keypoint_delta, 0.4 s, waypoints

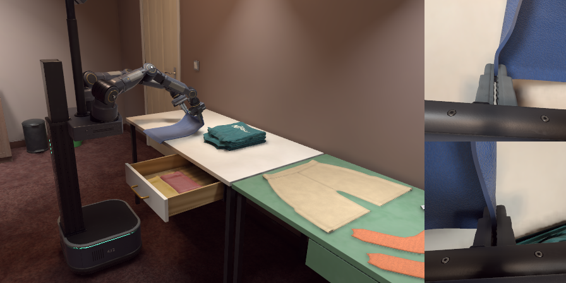R -62 626 2189, 31 93 21, 77 -38 52, 3. L -184 613 2403, 56 79 -27, -77 37 -52, 3. Base. Camera 1491, 1 33 94, 100 -2 0

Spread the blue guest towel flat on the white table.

R501499500503499502496502497 L502500500503499503496502498 B500500500
